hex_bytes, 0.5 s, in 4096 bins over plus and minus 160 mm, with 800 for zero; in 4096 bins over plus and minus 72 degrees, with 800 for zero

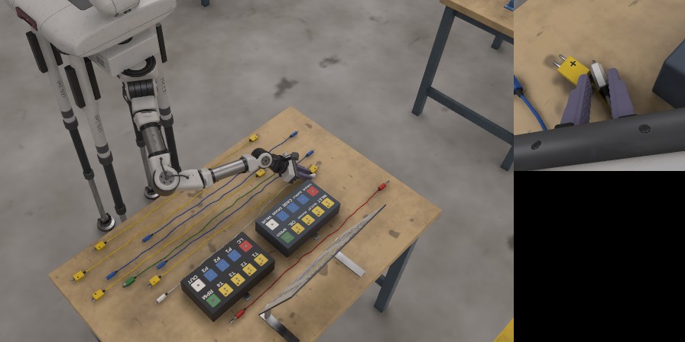R 219 1632 1332, 82 56 11, 13 1 -99, 21. Base. Camera 1649, 1 77 64, 100 -1 0

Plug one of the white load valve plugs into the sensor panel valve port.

800800800800800800FFF800800800
